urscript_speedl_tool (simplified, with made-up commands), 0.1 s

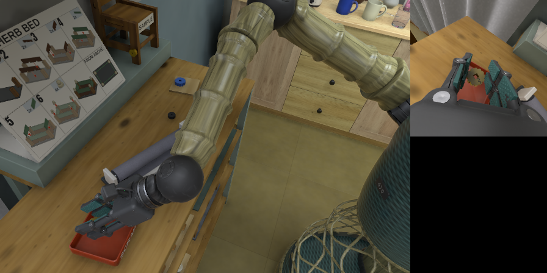R -191 602 331, -78 62 -5, -6 0 100, 38. Camera 686, 5 71 70, 100 -8 0

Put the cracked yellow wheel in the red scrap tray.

speedl(in_tool([-0.101, 0.000, 0.070, 0.00, 0.00, 0.00]), a=5)
rq_move(182)
